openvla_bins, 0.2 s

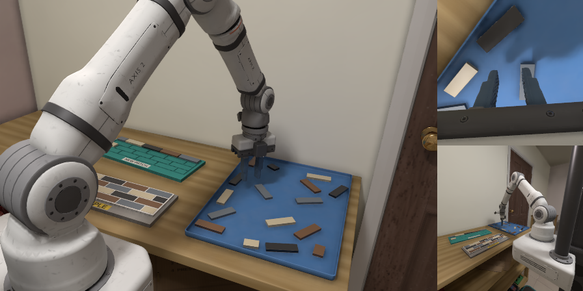R 90 82 1021, -4 90 43, 91 -15 39, 31. Base. Camera 549, 4 -91 -42

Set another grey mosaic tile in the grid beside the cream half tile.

146 135 121 128 136 132 72 128 128 128
